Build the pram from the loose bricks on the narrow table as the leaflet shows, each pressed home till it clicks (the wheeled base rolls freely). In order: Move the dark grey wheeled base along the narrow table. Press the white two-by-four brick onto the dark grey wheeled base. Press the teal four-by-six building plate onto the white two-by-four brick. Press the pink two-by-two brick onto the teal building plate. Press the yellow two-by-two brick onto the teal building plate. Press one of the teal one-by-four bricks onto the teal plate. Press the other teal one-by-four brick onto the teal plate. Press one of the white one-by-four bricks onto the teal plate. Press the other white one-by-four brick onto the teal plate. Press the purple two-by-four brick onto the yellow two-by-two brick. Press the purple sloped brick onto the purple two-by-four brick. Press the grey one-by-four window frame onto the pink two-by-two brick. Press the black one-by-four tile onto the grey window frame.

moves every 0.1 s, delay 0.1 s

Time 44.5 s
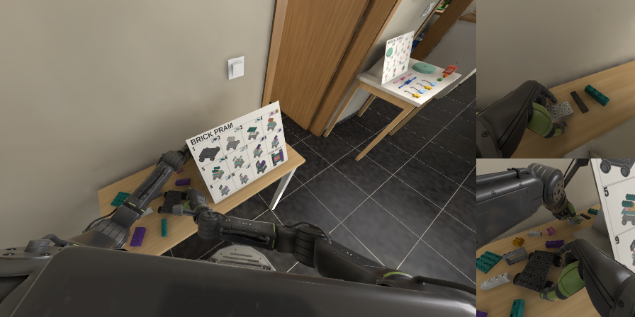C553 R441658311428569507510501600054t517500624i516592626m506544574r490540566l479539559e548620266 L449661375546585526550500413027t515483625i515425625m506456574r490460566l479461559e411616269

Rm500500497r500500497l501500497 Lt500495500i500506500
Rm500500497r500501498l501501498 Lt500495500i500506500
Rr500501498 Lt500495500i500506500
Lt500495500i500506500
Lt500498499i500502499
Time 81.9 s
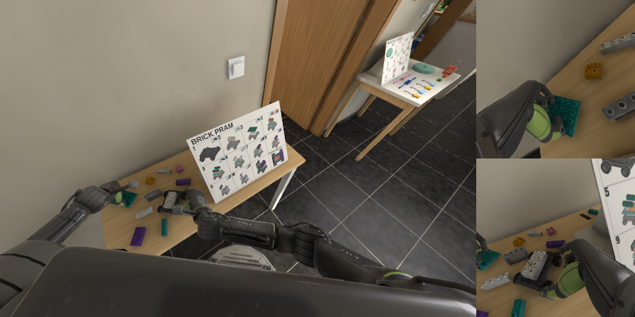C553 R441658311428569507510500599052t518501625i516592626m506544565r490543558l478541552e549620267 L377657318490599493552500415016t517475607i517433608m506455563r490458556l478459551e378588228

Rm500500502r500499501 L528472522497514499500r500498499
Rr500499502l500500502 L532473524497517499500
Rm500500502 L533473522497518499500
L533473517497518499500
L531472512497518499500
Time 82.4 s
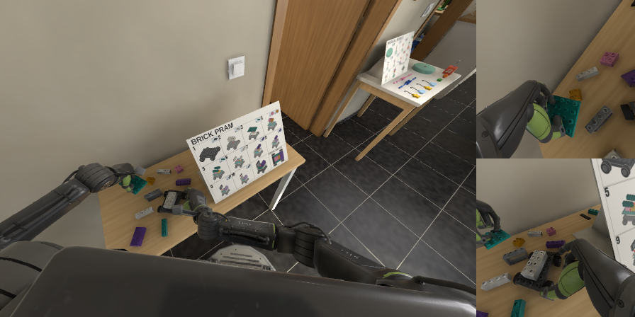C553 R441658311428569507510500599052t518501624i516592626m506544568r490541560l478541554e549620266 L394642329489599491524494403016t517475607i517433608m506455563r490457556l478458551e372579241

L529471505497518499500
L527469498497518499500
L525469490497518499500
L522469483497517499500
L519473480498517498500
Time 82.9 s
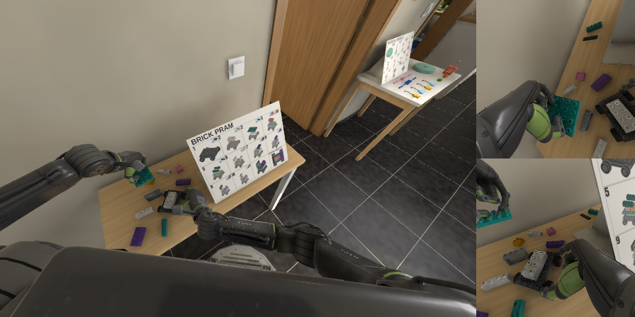C553 R441658311428569507510500599052t518501624i516592626m506544568r490541560l478541554e549620266 L408626326487599490491489401016t517475607i517433608m506455563r490457556l478458551e368570244

L516479480499517498500
L514487482500518498500
L513496486500518498500
L514506489501517497500
L517514491502517498500
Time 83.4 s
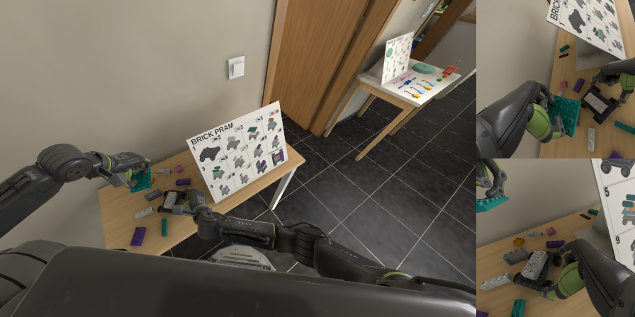C553 R441658311428569507510500599052t518501624i516592626m506544568r490541560l478541554e549620266 L415621318489599494458490410016t517475607i517433608m506455563r490457556l478458551e370575236

L519521492503518498500
L520526494504518498500
L521532494504517499500
L522536495504517499500
L520536496504515498500
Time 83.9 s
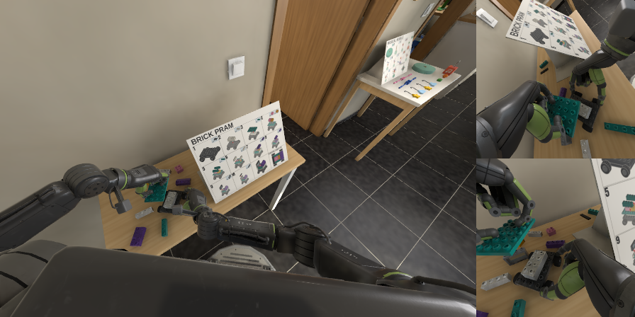C553 R441658311428569507510500599052t518501624i516592626m506544568r490541560l478541554e549620266 L426637315490599504431496428016t517475607i517433608m506455563r490457556l478458551e370576236

L515531497504511499500
L510521498503507499500e501504505
L505509499
hold
hold
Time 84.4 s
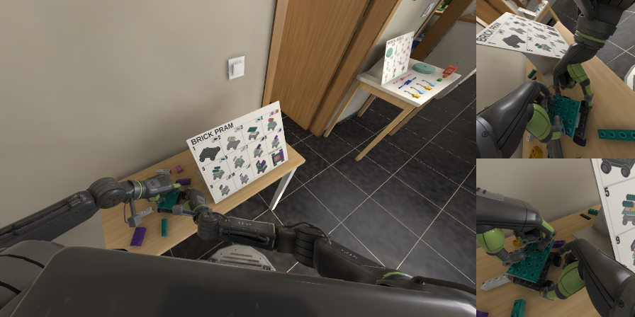C553 R441658311428569507510500599052t518501624i516592626m506544568r490541560l478541554e549620266 L430647314492599509423500436016t517475607i517433608m506455563r490457556l478458551e371577238

L499503500498500499500
L498506500496501499500
L498505500
L500503500
L501505500
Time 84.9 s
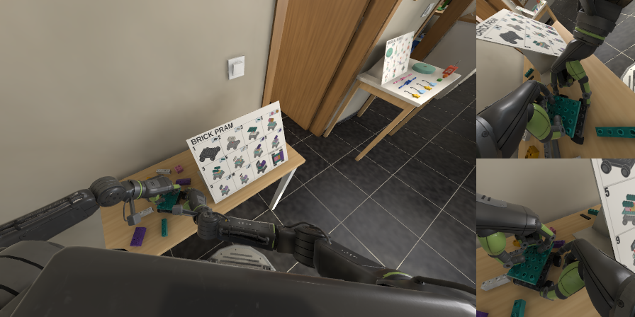C553 R441658311428569507510500599052t518501624i516592626m506544568r490541560l478541554e549620266 L429649314494600506422499437016t517475607i517433608m506455563r490457556l478458551e371577240

L501506500
hold
hold
Rt495507500i500492500m500500499
hold
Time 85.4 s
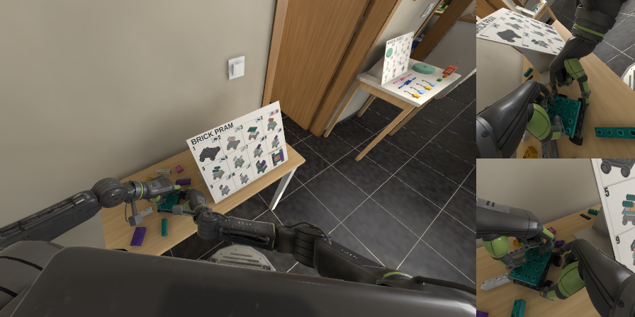C553 R441658311428569507510500599052t518501624i516592626m506544568r490541560l478541554e548620266 L429650314494600506423499437016t517475607i517433608m506455563r490457556l478458551e371578240

L499501498
Ri499493501 L497501497
Rm500500499r500500499l501500499 L496501496
Rt495506501i499495501 L496501496
hold
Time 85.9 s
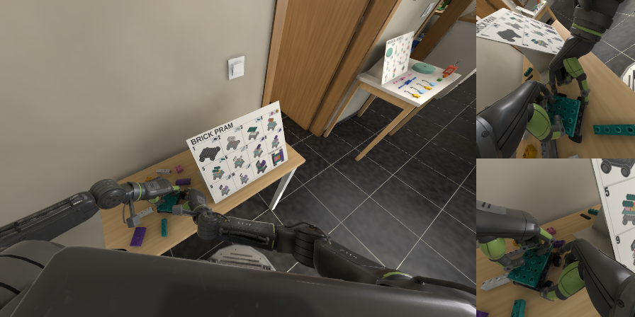C553 R441658311428569507510500599053t517500624i517591626m506544566r490541559l479541554e548620266 L428650313494600506422499437016t517474607i517432608m506455563r490457556l478458551e370576239

Rt496509500i499494500 L498501499t500497498
Rt497510500 L500501501
Rm500500501l500500501 L502501502
Rt497508501r500500501 L504500503
L505500504
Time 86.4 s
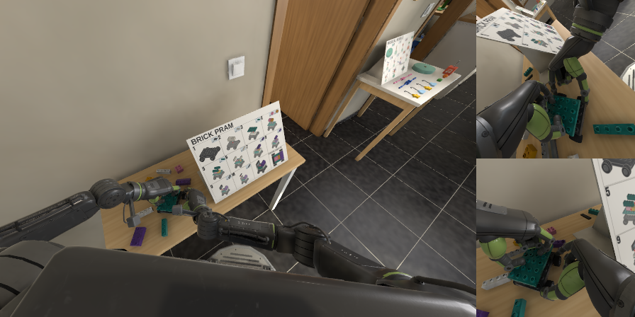C553 R441658311428569507510500600052t517502624i517593626m506544567r490541559l479541554e549620267 L429651314493600506422499437016t517475606i517433608m506455563r490457556l478458551e371577240

L506500503
Rm500500499r500500499l500500499 L505500501
Rt496506500i499491501 L503500498
L500501497
L498501496
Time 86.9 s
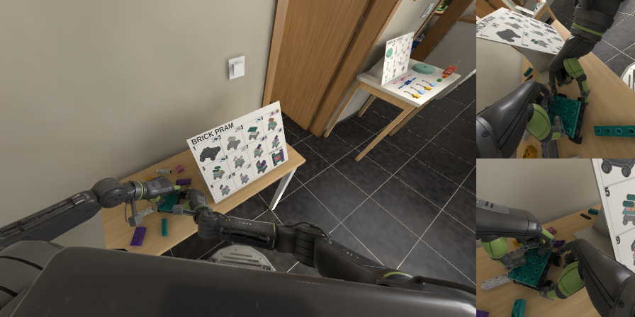C553 R441658311428569507510500600052t518501624i516592626m506544566r490541559l478541553e549620266 L429651313493600506422499437016t516475607i517433608m506455563r490457556l478458551e371577240

Ri500493500 L497500495
Rt497509500
Ri499495500 L499501498
L501501500
Rt498508501 L502501501
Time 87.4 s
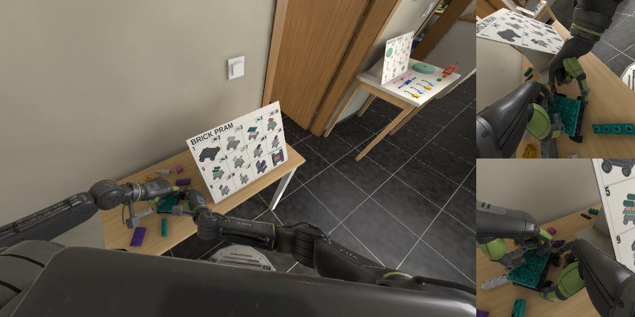C553 R441658310428569507510500600053t517500624i517591626m506544566r490541559l478541553e548620266 L428651313494600506422499437012t517471605i517433608m506455563r490457556l478458551e370576239

Rt498506501i498498500 L502500501t501498500i501507498
Rt498504501i498499500m500500501l501500501
Rm500500502r500500502 Lt501498500i501506498
R501499500500500500500t498505500i498498500l501499502 L501499500t500498500i501506498
Rm500500502 Lt500498500i501506498
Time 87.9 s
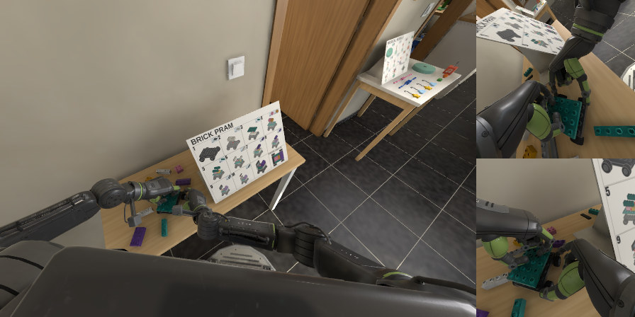C553 R441658310428569506509500600054t517499624i517592626m506544568r490541561l479540555e548620266 L429651314494600506422499437007t518468605i518437607m506455563r490457556l478458551e370577240

Lt500498500i501506498
Rt500505501 Lt500498500i501506498
Lt500498500
Lt500498500
Rt501506501i499496501 Li500502500
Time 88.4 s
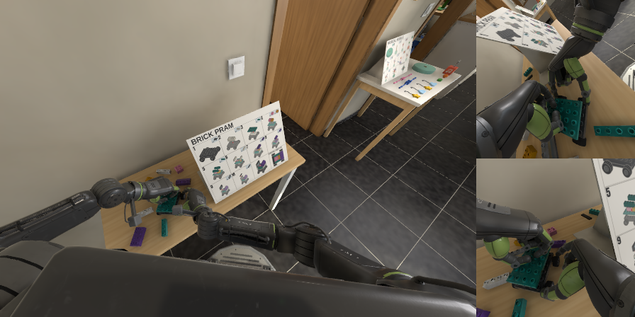C553 R441657310428569506509500600053t516500625i516592625m506544569r490541561l479540555e549620266 L429651314494600506423499437001t518465605i519444605m506455563r490457556l478458551e371577240

R501502500t501509501i499493501m500500498r499500499l500501499 Li500501501m500500501r500501501l501500501
R501503500r499500498 Lt500497502i500502503m500501511r500503511l501503509
R501504500t500508500 Lt500497502r500503510
Rr500501500 Lt500496501i500503501
Rm500500501r500500501 L500501499t500496500i500503500
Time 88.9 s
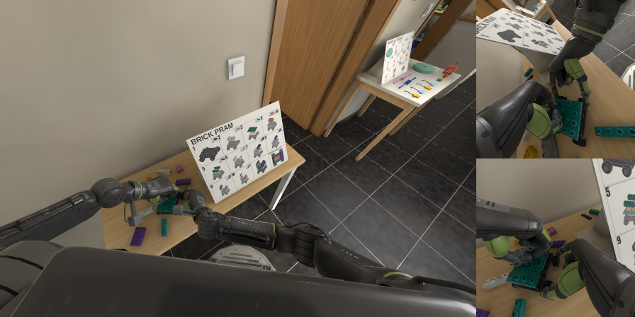C553 R441658311427568506509500600052t518501624i516592626m506544567r490541560l479541554e548620266 L429650314494600506423499437000t518462606i519447607m506457573r490460565l479461559e370577240

R500499500500500500500 L500499500t500496500
Rl500499501 Lt500501500i500500501
Ri499493500 Lt500498498i500502499m500500499r500500499l500499499
L501500500t501496497i501504498m500500497r500500497l501500497
Ll501500497
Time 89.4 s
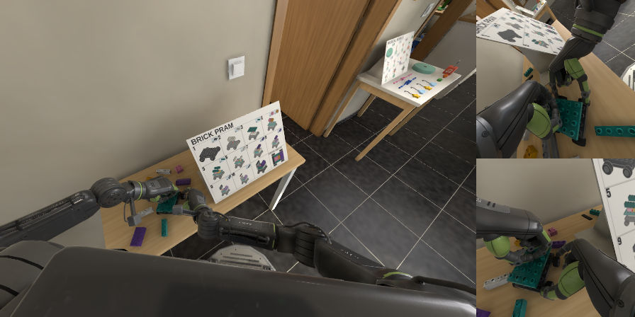C553 R441657310427568506509500600050t517502624i515590626m506544568r490541561l478540555e549620266 L429650314494600506423499437000t518460606i519448607m506457572r490460565l479461558e371576240

Lt500498499i500502499m500500497r500500497l501500497
R501501500t499508501l501501499 Lm500500497r500500497
R501502500t499507501m500500499r500501499 Lr500499498l500499499
R501504500t499506500i500496500r500501498 Ll500499499
Rt498505500i500497500r500500499
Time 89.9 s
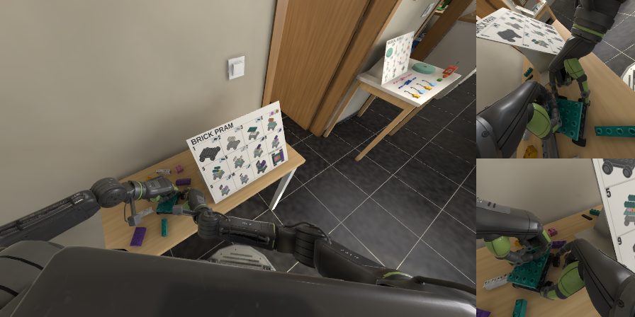C553 R441657311427568506509500600051t518502625i515590626m506544567r490542560l479541554e549620266 L429650314493600506423499437000t518460606i519449607m506456568r490459561l479460555e370577240

hold
Rt498504500i500498500m500500501r500500501 Lt500499499i500501499
Rt498503500r500500501l500499501
Rt497502500i500499500m500500502r500499502l500499502
Rm500500503r500499502 L498498498i500501500
Rt497502500r500499502l501500502 L495497497
Rt497501500i499500500m500500502r500500502
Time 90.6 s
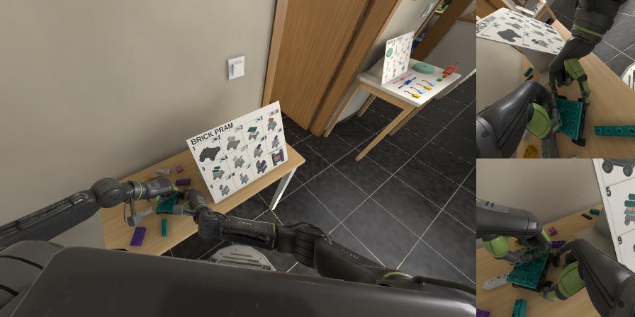C553 R441658311427568506509500600052t518501624i516591625m506544570r490541562l478540556e549620266 L428650313494600506423499437000t517460606i519448607m506456568r490459561l479460555e370575240

Rm500500502r500500502 L499500499
Rl500500501 L500504500
L500510499
Rr500500501 L500513498t501496499i501502499
Rm500500501 L498518495t502489496i502508496
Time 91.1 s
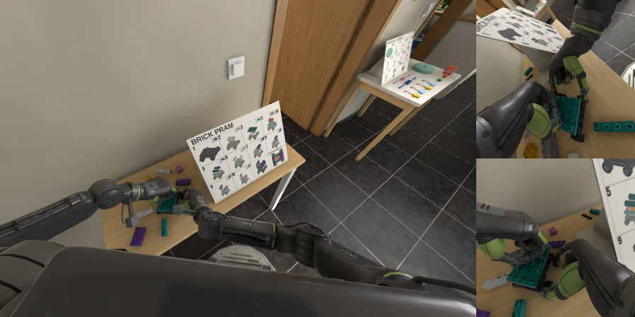C553 R440658311427568506509500600052t518502624i515592625m506544572r490541564l479540558e548620267 L427651313494600507422500437000t517460604i520449606m506457568r490459561l479460555e370576240

Rl500500501 L497521494t503484492i503513493m500499498r500499498l500499499
R501503500 L497525492i503513493m500500497l500499498
L496528492m500500497r500499497
R500501503 L500501503500500500500m500500497l500499498
Lr500499498l500499498
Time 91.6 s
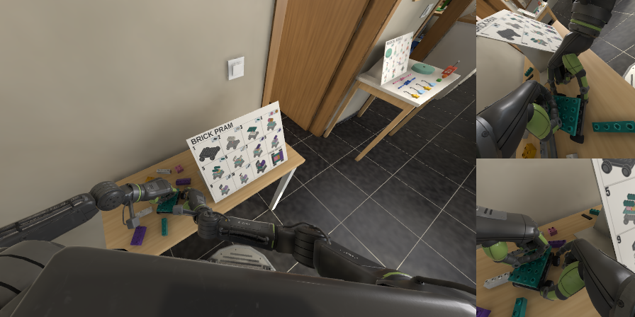C553 R440658311427568507509500600052t518501624i515593625m506544573r490541565l478540559e548621268 L427652314495600508422501437000t517460603i520449604m506456565r490458558l479459553e369575242

R501500502500500500500 Lt503484492m500499498r500499498
Lt503484491
hold
hold
Li503513491
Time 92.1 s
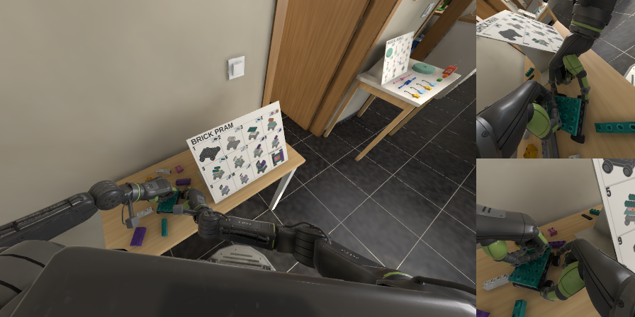C553 R441657311427568506509500600053t517501624i515594625m506544573r490541565l478540559e549620267 L428651314495599509422502437000t517460605i520450606m506455563r490457556l478458551e370575240

L500503499
L500497499t502488493i502509494m500500502r500500501l501501501
L501489499t501495497i500502498m500500504r500503503l501502503
L501483500t500509500i498486501m500503508r500503506l501503506
L501482499t501513502i498484501m500501505r500502508l500502506
